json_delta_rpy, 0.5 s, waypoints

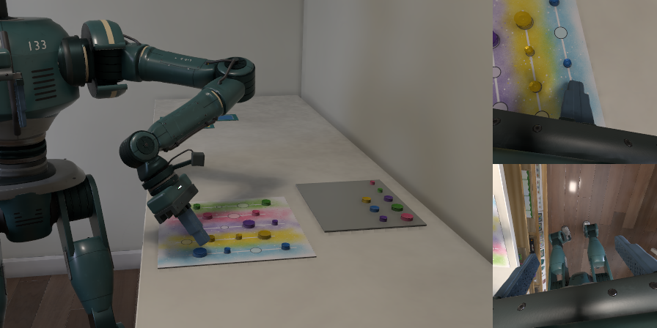R 348 -61 281, 0 0 -100, 0 -100 0, 110. L 461 284 38, 38 43 -82, 75 -66 0, 0. Base. Camera 1334 -53 510, -85 42 -33, 45 90 0

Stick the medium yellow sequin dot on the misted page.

{"right": {"position": {"x": -0.3, "y": 0.2, "z": 0.4}}, "left": {"position": {"x": -27.1, "y": 196.8, "z": 18.6}, "grip": 0.31}}
